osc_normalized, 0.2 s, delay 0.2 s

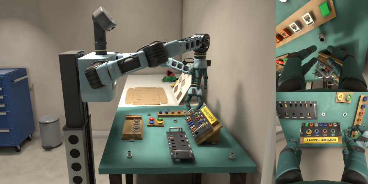R 566 -70 277, 0 0 -100, 0 100 0, 112, tips 19 -66 131, 19 66 131, -19 66 131, -19 -66 131. L 579 115 76, -14 -28 -95, 89 -45 0, 25, tips 19 21 131, 19 -21 131, -19 -21 131, -19 21 131. Base. Camera 283 -1267 561, -3 97 -26, 100 2 -3

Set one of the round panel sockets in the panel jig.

[0.000, 0.000, 0.000, 0.000, 0.000, 0.000, -1.00, 0.000, 0.000, 0.000, 0.000, 0.000, 0.000, 0.000, 0.000, 0.000, 0.000, 0.000, 0.000, 0.008, -0.008, -0.029, 0.000, 0.001, 0.188, 0.55, 0.000, 0.000, 0.000, 0.000, 0.000, 0.000, 0.000, 0.000, 0.000, 0.000, 0.000, 0.000, 0.000, 0.000, 0.000]
